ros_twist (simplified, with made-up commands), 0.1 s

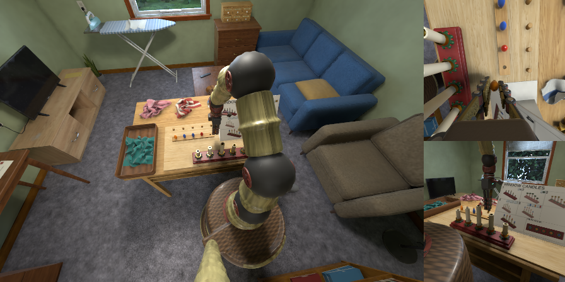R 534 -118 126, 1 0 -100, 93 -37 1, 19. Camera 39 160 925, 46 -24 -86, -45 -89 0

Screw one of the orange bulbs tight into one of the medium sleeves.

twist: {linear: {x: -0.189, y: -0.059, z: 0.125}, angular: {x: -0.02, y: -0.03, z: 1.28}}
gripper: {position: 0.010}
